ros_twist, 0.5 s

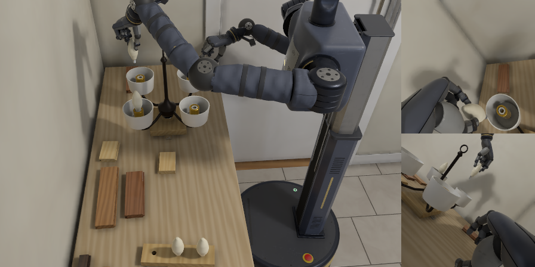R 393 -325 962, 47 24 -85, 76 38 53, 32, tips 15 14 124, 15 79 126, 6 44 74, -10 40 66, -21 39 60. L 659 -113 1166, 0 1 -100, -73 69 0, 14, tips 16 -27 124, 15 -66 125, 6 -46 63, -10 -43 56, -22 -42 51. Base. Camera 389 1093 1894, 2 -72 -69, -100 -3 0

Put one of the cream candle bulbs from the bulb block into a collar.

right_twist: {linear: {x: 0.000, y: 0.000, z: 0.000}, angular: {x: 0.00, y: 0.00, z: 0.00}}
right_gripper: {position: 0.032}
right_thumb: {thumb_x: 0.000, thumb_y: 0.000, thumb_z: 0.000}
right_index: {index_x: 0.000, index_y: 0.000, index_z: 0.000}
right_middle: {middle_x: 0.000, middle_y: 0.000, middle_z: 0.000}
right_ring: {ring_x: 0.000, ring_y: 0.000, ring_z: 0.000}
right_little: {little_x: 0.000, little_y: 0.000, little_z: 0.000}
left_twist: {linear: {x: -0.009, y: -0.063, z: -0.129}, angular: {x: 0.00, y: 0.01, z: 0.02}}
left_gripper: {position: 0.000}
left_thumb: {thumb_x: 0.001, thumb_y: -0.002, thumb_z: -0.001}
left_index: {index_x: 0.000, index_y: 0.000, index_z: 0.000}
left_middle: {middle_x: 0.000, middle_y: 0.000, middle_z: 0.000}
left_ring: {ring_x: 0.000, ring_y: 0.000, ring_z: 0.000}
left_little: {little_x: 0.000, little_y: 0.000, little_z: 0.000}
cmd_vel: {linear: {x: 0.000, y: 0.000}, angular: {z: 0.000}}
